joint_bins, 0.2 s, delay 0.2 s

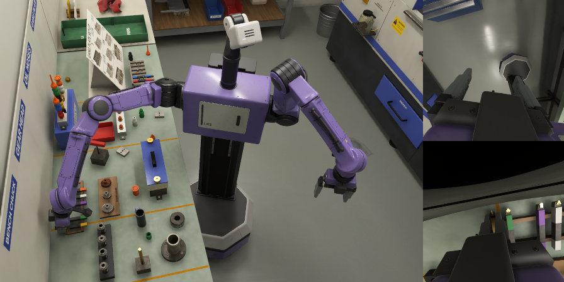R joints 114 48 26 64 -51 -63 90, 584 -543 28, 10 -24 -97, -92 -38 0, 11. L joints 161 -14 -43 116 47 -73 -32, 380 430 245, 0 0 -100, 0 -100 0, 94. Torso joints 771. Base. Camera 1145 52 1351, -64 -6 -76, -16 99 6

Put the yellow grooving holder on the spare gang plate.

145 134 130 136 127 111 134 1 129 128 128 128 128 128 128 255 128 128 128 128
